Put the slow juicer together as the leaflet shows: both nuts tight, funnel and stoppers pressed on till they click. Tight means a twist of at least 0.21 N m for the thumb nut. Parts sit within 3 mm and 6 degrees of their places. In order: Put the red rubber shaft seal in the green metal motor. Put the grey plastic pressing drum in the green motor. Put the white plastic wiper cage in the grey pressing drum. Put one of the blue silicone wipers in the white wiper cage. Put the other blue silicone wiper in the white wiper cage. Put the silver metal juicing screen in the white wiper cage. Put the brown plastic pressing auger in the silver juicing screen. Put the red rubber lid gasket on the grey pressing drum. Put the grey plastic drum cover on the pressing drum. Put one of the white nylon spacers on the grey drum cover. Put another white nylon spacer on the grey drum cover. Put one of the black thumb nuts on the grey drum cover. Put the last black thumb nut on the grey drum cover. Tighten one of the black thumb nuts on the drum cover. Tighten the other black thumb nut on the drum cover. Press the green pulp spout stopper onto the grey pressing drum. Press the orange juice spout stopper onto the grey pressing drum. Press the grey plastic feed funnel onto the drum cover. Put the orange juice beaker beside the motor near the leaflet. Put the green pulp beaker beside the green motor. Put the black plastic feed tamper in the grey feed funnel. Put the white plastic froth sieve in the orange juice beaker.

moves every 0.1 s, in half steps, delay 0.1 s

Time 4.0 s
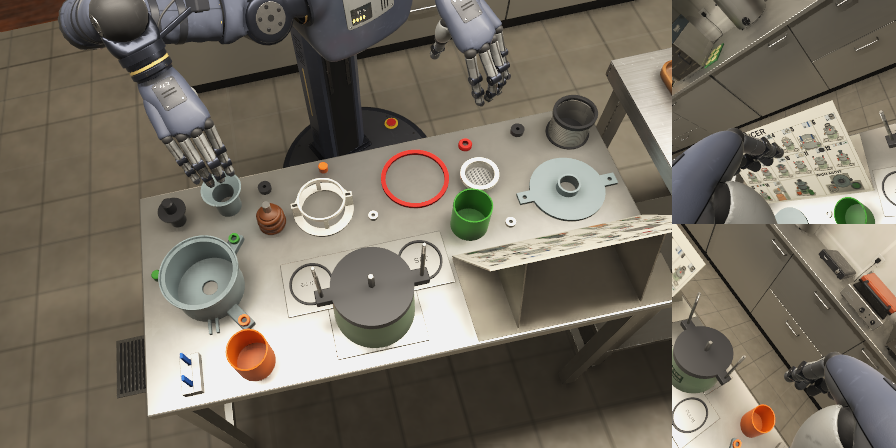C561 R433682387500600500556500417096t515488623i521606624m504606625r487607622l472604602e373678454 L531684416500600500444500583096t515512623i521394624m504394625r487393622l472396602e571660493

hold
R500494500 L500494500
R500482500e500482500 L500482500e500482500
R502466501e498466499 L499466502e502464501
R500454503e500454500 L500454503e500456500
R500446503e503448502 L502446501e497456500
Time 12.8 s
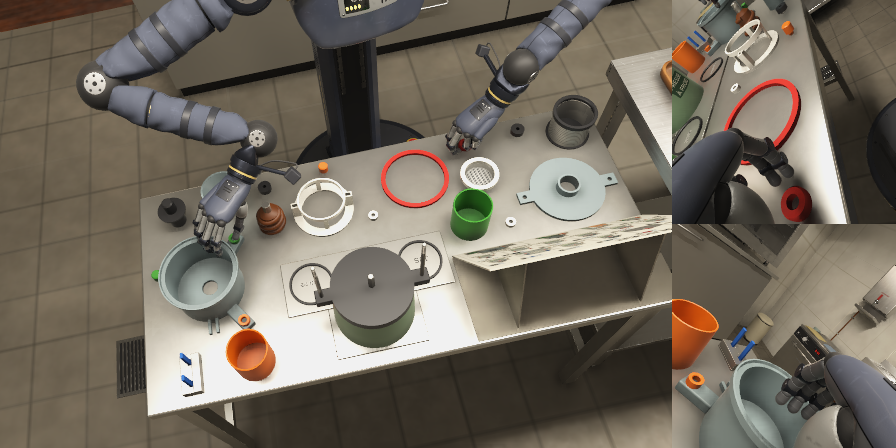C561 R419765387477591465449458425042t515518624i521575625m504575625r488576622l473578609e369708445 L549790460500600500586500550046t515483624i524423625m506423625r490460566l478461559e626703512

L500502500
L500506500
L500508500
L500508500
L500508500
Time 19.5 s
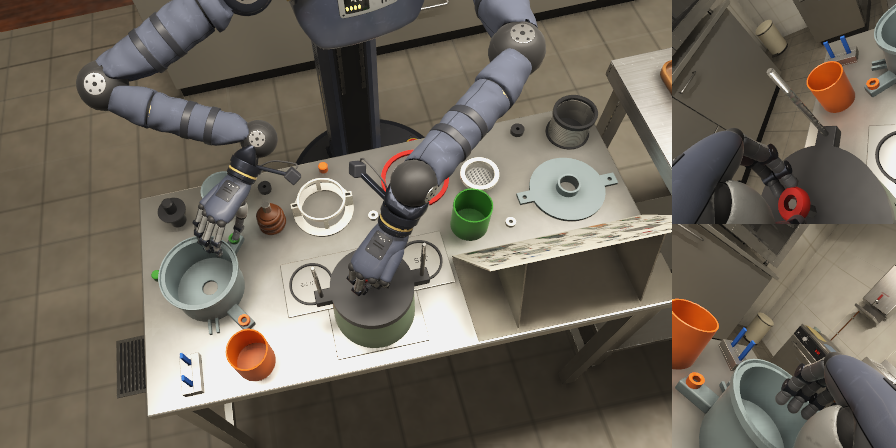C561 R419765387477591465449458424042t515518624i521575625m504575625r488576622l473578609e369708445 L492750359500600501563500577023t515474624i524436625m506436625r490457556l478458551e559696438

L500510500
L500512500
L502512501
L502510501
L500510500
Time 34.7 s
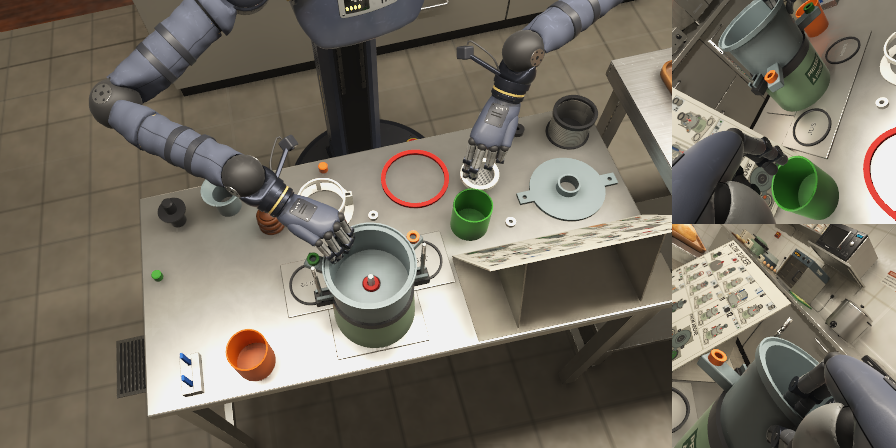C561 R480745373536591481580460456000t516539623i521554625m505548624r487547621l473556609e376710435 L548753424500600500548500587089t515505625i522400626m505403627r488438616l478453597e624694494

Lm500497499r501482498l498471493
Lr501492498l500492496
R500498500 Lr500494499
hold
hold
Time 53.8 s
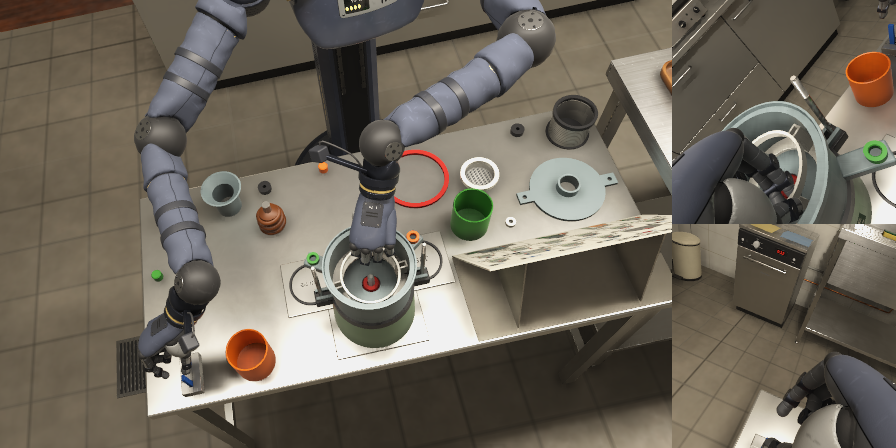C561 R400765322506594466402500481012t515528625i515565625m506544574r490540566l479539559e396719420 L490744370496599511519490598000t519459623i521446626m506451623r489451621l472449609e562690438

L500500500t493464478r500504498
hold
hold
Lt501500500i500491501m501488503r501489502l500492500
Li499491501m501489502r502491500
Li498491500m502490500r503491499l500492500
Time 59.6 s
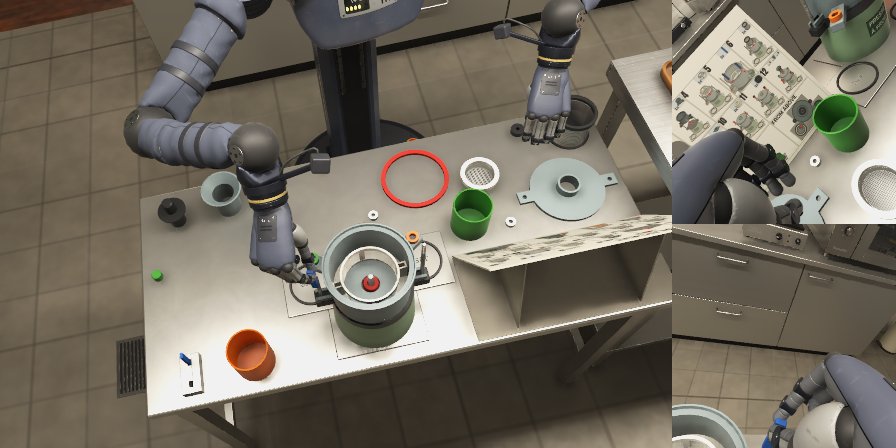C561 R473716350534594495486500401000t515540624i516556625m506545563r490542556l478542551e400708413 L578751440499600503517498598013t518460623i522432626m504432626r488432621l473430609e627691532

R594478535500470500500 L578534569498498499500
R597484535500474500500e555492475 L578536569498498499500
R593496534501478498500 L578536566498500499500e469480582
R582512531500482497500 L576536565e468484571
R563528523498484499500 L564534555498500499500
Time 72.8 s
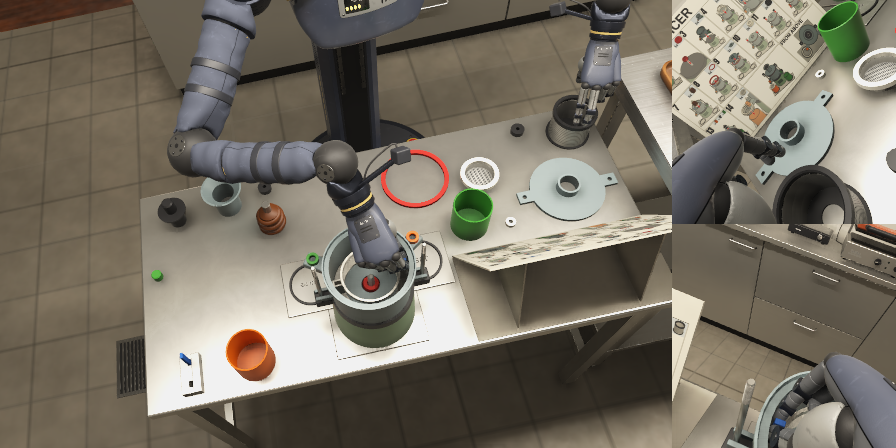C561 R506741362535594502518495402000t516539624i517555625m506545563r490543556l478542551e412722413 L609766466500600500517500599096t515512623i524395624m506394626r490460566l478461559e617683561

Rt500501500i500499500
Rt500499500i500501500
Rt500497500i500502500
Rt500496500i500504500
Ri500504500
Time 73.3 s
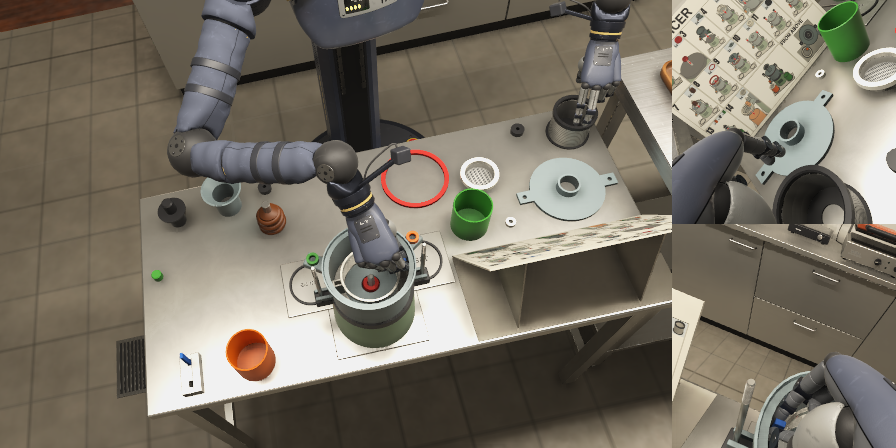C561 R506741362535594502518495402000t516537625i517557625m506545563r490543556l478542551e412722413 L609766466500600500517500599096t515512623i524395624m506394626r490460566l478461559e617683561

Rt501497500
Rt501498500i500503500
Rt501498500
hold
R500494500
R500480500
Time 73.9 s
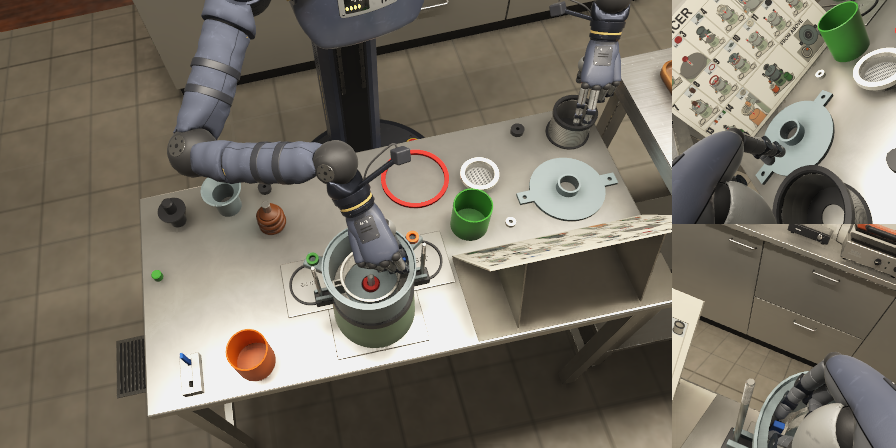C561 R506741362535594502518495402005t516534624i517561625m506545563r490543556l478542551e412722413 L609766466500600500517500599096t515512623i524395624m506394626r490460566l478461559e617683561

R500468500
R502466501
R502472501i500499500
R500484500t500499500i500498500m500500502r500499502l500499501
Rt499499500i499499500m500501504r500498506l501497503
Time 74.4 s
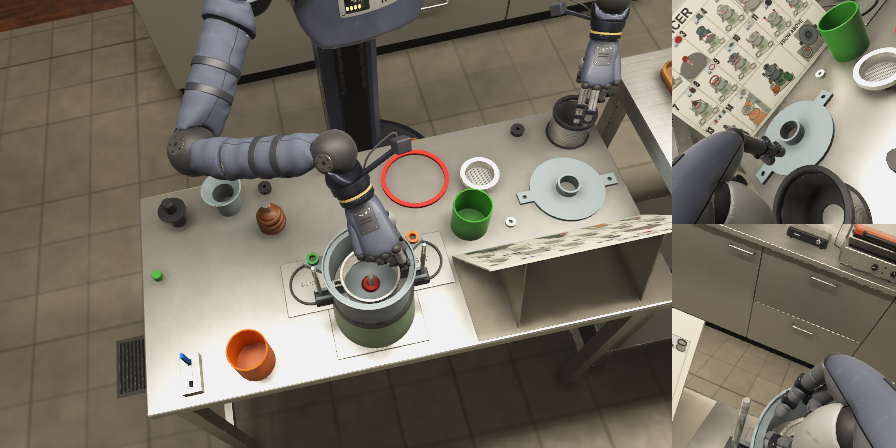C561 R506734362535594501518495402005t516533625i517562625m506545563r490543556l478542551e413719412 L609766466500600500517500599096t515512623i524395624m506394626r490460566l478461559e617683561

Rm500499505r500498506l500499504
Rm500498508r500498504l500499503
Rr500500504l500499505
Rm500501503r500500504
Rm500500502l501500504
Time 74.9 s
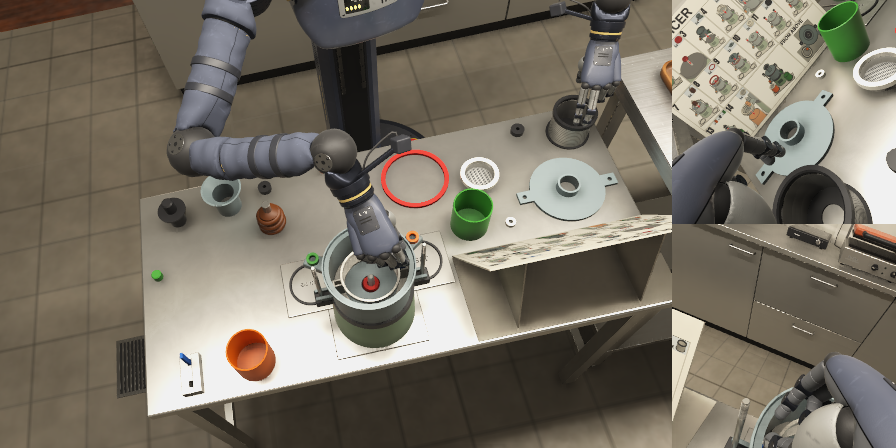C561 R506734362535594502518495402005t515532625i516561625m506543572r490540563l478539557e413719412 L609766466500600500517500599096t515512623i524395624m506394626r490460566l478461559e617683561

Rm500500502r500500502l501500502
Rm500500502
Rm500500501
Rm500500501
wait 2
R498478499499496502500t499496500i499505500
R494452498499492504500
R482432494498488509500t500497500
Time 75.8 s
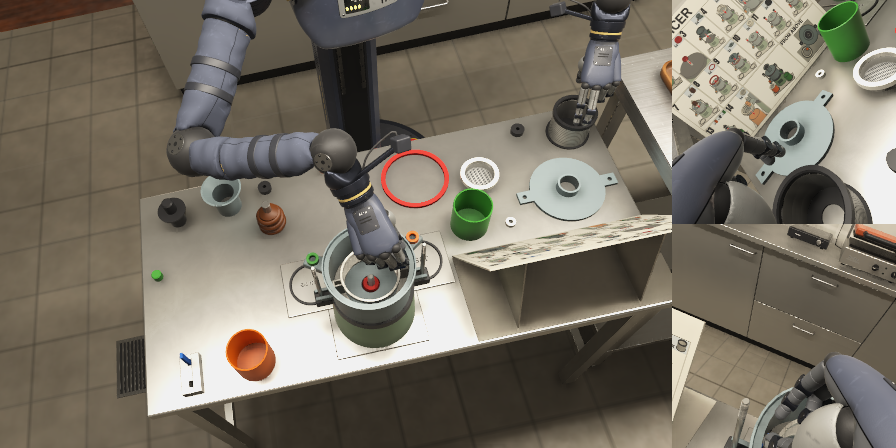C561 R506732362535594502519495402006t515532625i516562625m506544574r490540566l479539559e413718411 L609766466500600500517500599096t515512623i524395624m506394626r490460566l478461559e617683561

R465426490499484512500
R442438483497480513500
R423460478495478514500
R411486474493474515500
R410504473494472518500
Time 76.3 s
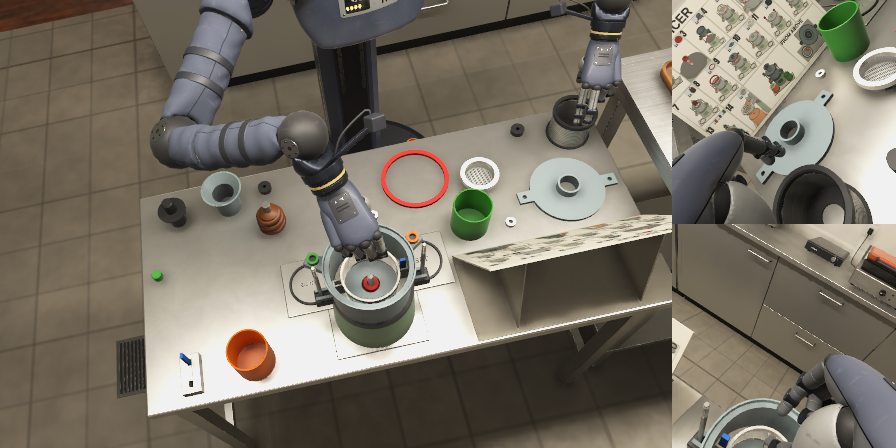C561 R494716359524597504535495407011t515529625i515565625m506544574r490540566l479539559e408708410 L609766466500600500517500599096t515512623i524395624m506394626r490460566l478461559e617683561

R417516476494470518500
R426520478492470517500
R434522481489470517500e456492524
R437524484488470516500
R441526485488470516500
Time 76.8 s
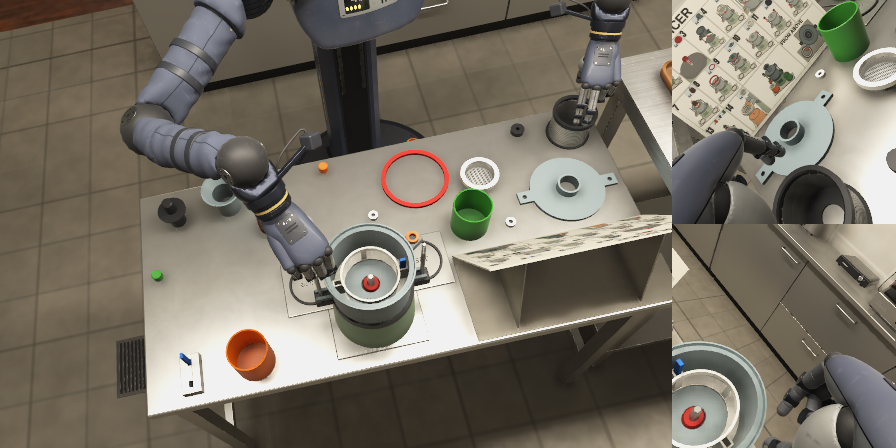C561 R471720353507600501561496421011t515529625i515565625m506544574r490540566l479539559e395706416 L609766466500600500517500599096t515512623i524395624m506394626r490460566l478461559e617683561

R443526486486470515500
R445526485485470513500
R447528487485470513500
R446528488485470513500
R446530488483470512500
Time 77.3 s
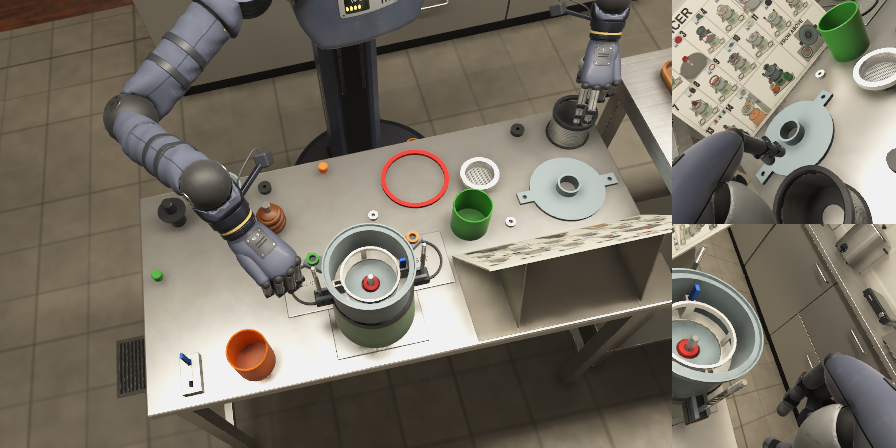C561 R455727348495599488581497442011t515529625i515565625m506544574r490540566l479539559e386706422 L609766466500600500517500599096t515512623i524395624m506394626r490460566l478461559e617683561

R446530488481470511500
R446530488483470509500
R444532487481470508500
R440536486479470507500
R435538485481470505500
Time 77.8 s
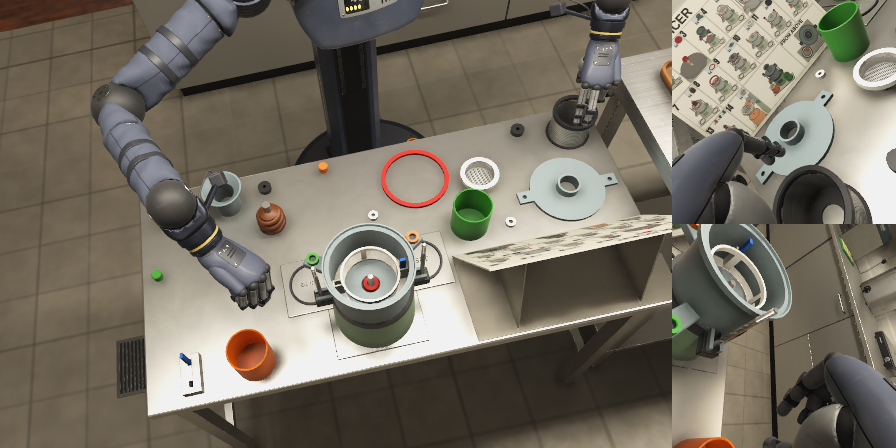C561 R440735344491595469594498467011t515529625i515565625m506544574r490540566l479539559e379706429 L609766466500600500517500599096t515512623i524395624m506394626r490460566l478461559e617683561

R434540484481470505500
R428546482481470505500
R422552483482470504500
R415556479480470502500
R413560478482472501500
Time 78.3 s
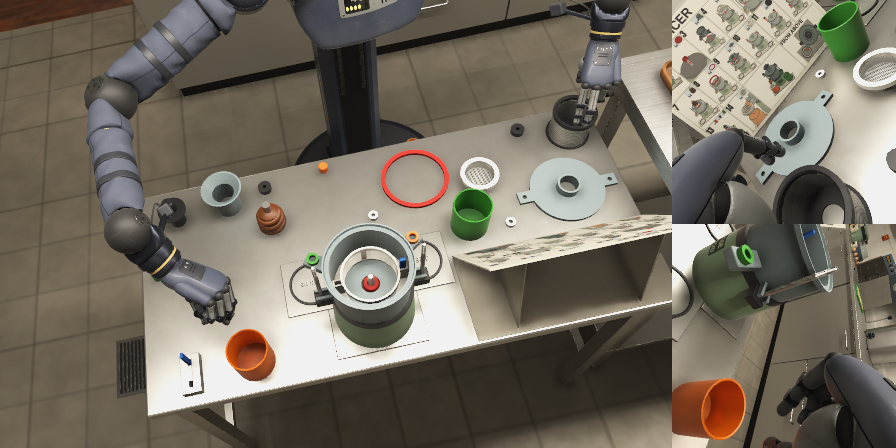C561 R421747339499587451600499495011t515529625i515565625m506544574r490540566l479539559e374708436 L609766466500600500517500599096t515512623i524395624m506394626r490460566l478461559e617683561

R416562478484476501500e518524486
R423560478487480500500e527522478
R441550485490486500500
R462538491493492499500
R481520495496496502500
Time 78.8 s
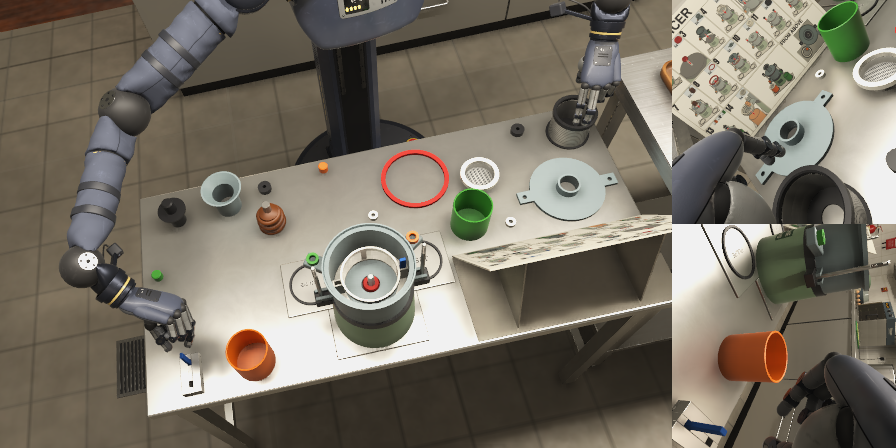C561 R400763334511580441599499516011t515529625i515565625m506544574r490540566l479539559e379715432 L609766466500600500517500599096t515512623i524395624m506394626r490460566l478461559e617684561

hold
hold
hold
hold
hold
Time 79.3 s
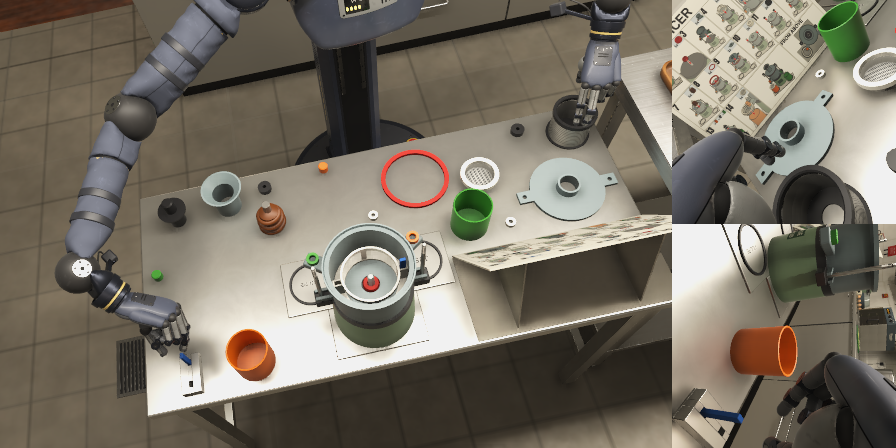C561 R397765333511579439598500518011t515529625i515565625m506544574r490540566l479539559e381716431 L609766466500600500517500599096t515512623i524395624m506394626r490460566l478461559e617684561

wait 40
R500516500500494500500
R500532500500488500500
R500542500500488500500
R500544500500492500500
R500540500
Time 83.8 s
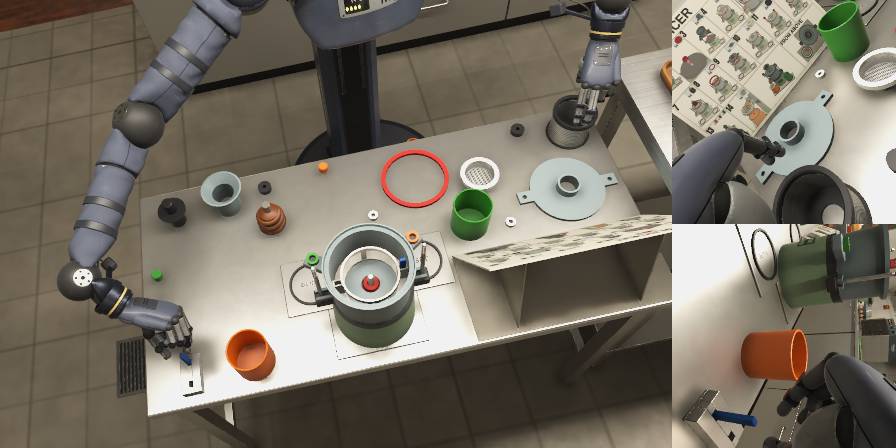C561 R397771333515579440597500524011t515529625i515565625m506544574r490540566l479539559e386717427 L609766466500600500517500599096t515512623i524395624m506394626r490460566l478461559e617684561

R500532500
R500518500
hold
hold
hold
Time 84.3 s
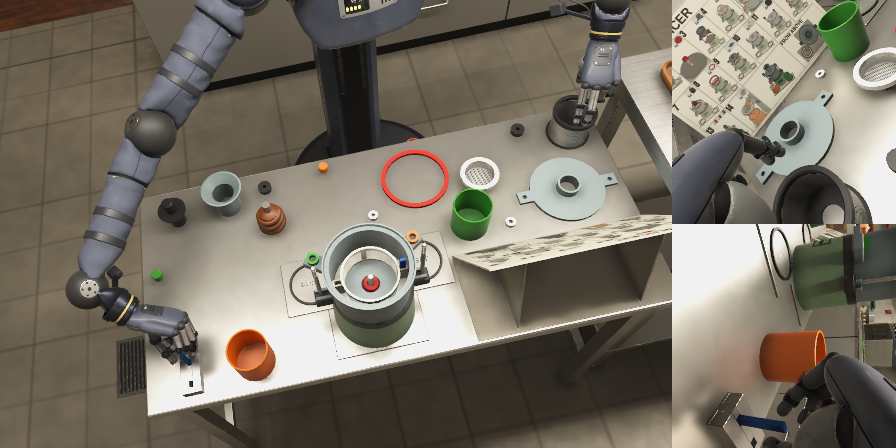C561 R398778333516579440597500526011t515529625i515565625m506544574r490540566l479539559e391719424 L609766466500600500517500599096t515512623i524395624m506394626r490460566l478461559e617684561

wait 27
Rt500503500i500499500
Rt500506500i500496500
Rt500506500
Rt500506500i501496500
Rt500505500i501496500
Rt500505500i501496500
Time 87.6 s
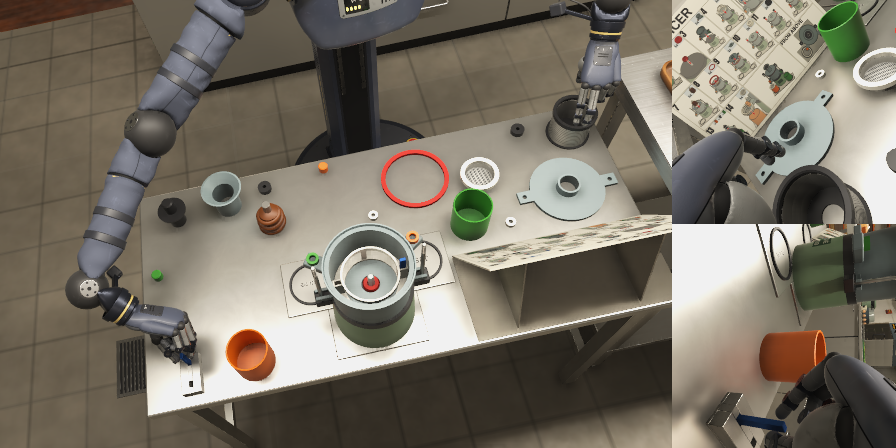C561 R398778333516579440597500526003t515535625i515562625m506544574r490540566l479539559e391719424 L609766466500600500517500599096t515512623i524395624m506394626r490460566l478461559e617684561

Rt500505500i500496500
Rt500505500i500496500
Rt500502499i500498500
Rt500506498i500496498m500500499
Rt501510496i501491496m500500497r500500497l500501498
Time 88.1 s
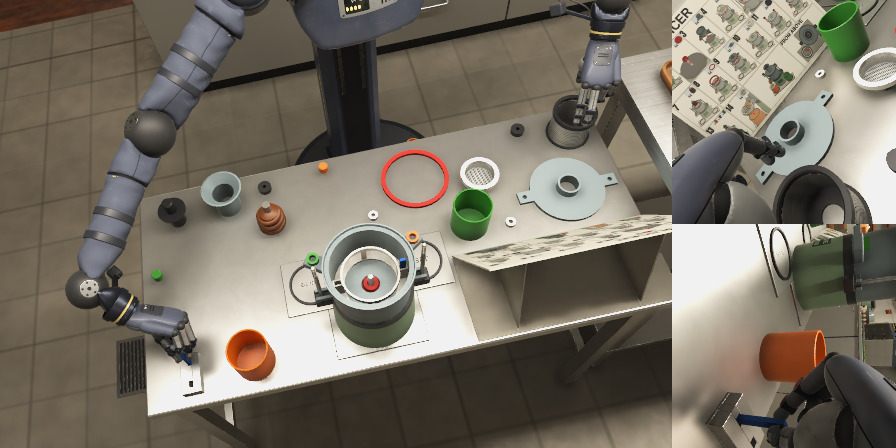C561 R398778333516579440597500526000t515540625i516558626m506544574r490540566l479539559e391719424 L609766466500600500517500599096t515512623i524395624m506394626r490460566l478461559e617684561

Rt501512496i502489496l501500497
Rm500500497r500500497
R500488500m500500497r500500497l501500497
R500470500m500500497r500500497
R502452501500504500500m500500497l500500498
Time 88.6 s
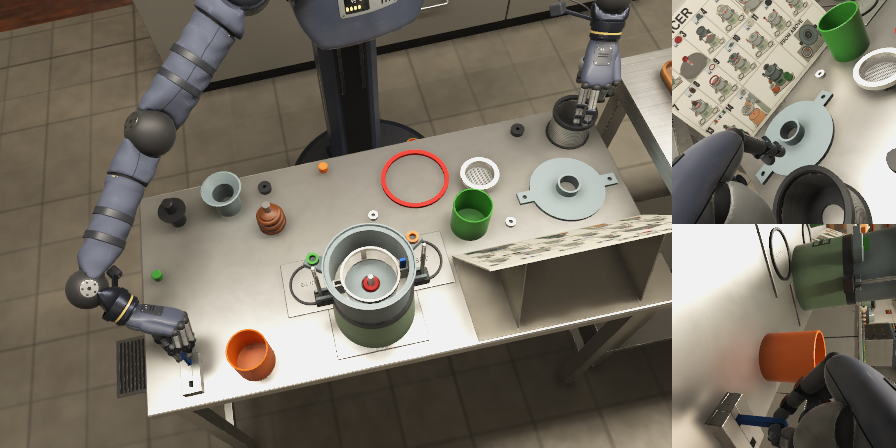C561 R398777333516579440597500526000t515541624i516557625m507544571r490540563l479539556e390719424 L609766466500600500517500599096t515512623i524395624m506394626r490460566l478461559e617684561

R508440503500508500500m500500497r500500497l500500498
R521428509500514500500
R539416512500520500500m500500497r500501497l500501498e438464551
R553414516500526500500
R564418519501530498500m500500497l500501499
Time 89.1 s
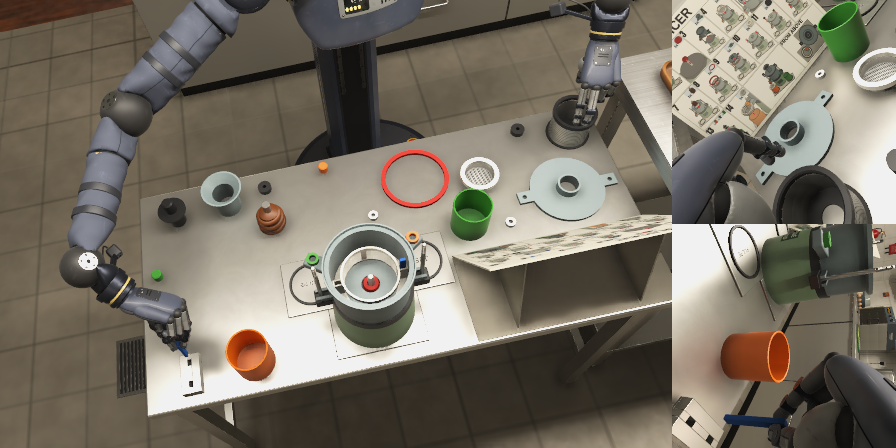C561 R402760334509579439599501515000t515541624i516557625m507544566r490540559l479540553e377714435 L609766466500600500517500599096t515512623i524395624m506394626r490460566l478461559e617683561

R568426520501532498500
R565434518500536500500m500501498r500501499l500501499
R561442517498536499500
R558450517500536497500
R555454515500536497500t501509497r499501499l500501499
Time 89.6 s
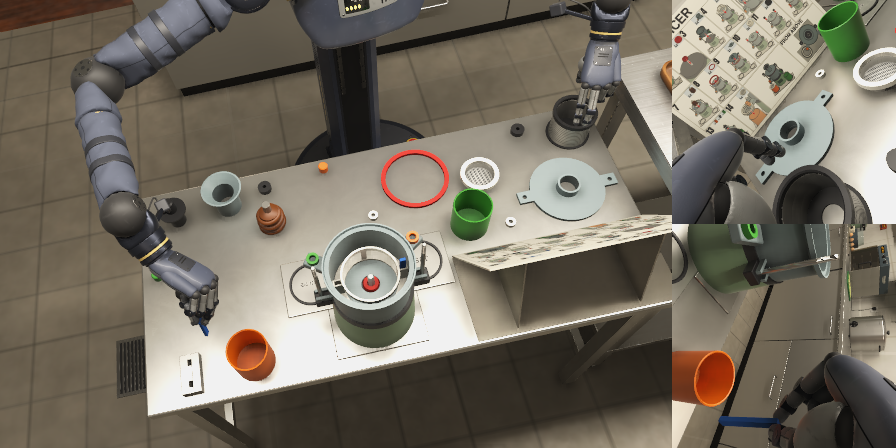C561 R418740339489579439599501483000t515544624i517554624m507545563r490541557l478541551e369702442 L609766466500600500517500599096t515512623i524395624m506394626r490460566l478461559e617683561

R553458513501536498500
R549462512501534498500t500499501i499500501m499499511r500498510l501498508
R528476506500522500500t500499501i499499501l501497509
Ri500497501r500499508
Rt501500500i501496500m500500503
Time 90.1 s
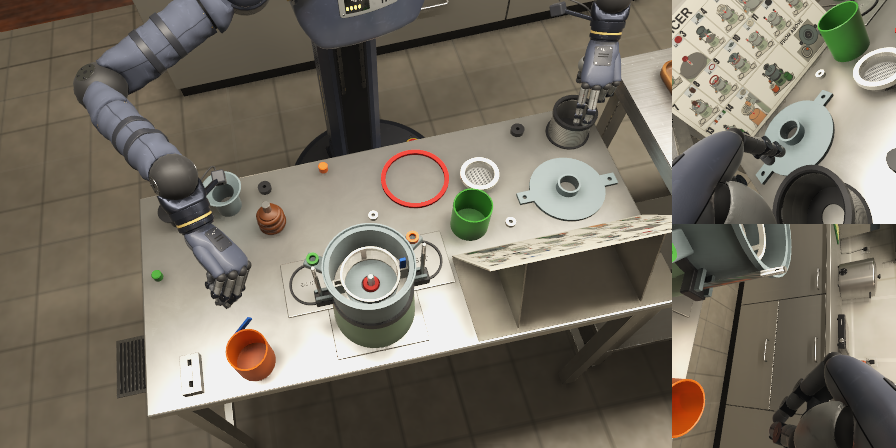C561 R430730343472579445589501455000t514542624i516555626m506544571r490540564l479539557e371703438 L609766466500600500517500599096t515512623i524395624m506394626r490460566l478461559e617683561

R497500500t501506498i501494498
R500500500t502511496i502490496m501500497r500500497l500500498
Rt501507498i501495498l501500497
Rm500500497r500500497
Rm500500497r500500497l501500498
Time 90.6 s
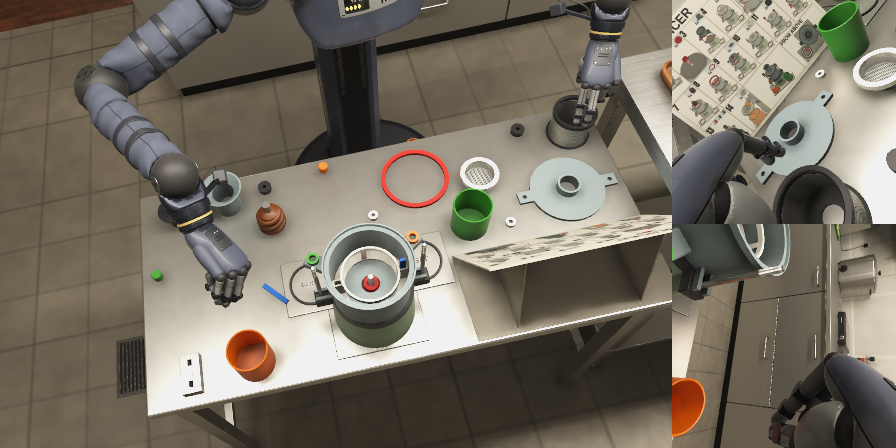C561 R430730343472579445589501455000t515543624i517553626m507544572r490540564l479539558e371703438 L609766466500600500517500599096t515512623i524395624m506394626r490460566l478461559e617683561

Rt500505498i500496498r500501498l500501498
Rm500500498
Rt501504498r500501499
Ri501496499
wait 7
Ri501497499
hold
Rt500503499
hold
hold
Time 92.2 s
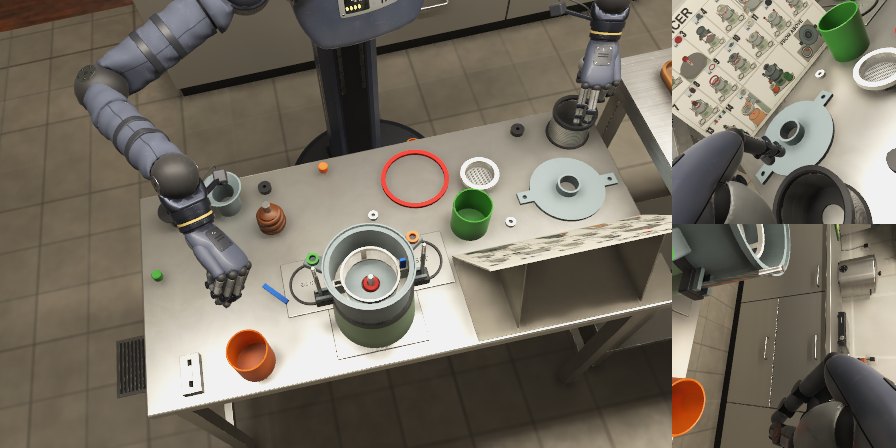C561 R430730343472579446589501455000t515542624i517554626m506544568r490541561l479540555e371703438 L609766466500600500517500599096t515512623i524395624m506394626r490460566l478461559e617683561

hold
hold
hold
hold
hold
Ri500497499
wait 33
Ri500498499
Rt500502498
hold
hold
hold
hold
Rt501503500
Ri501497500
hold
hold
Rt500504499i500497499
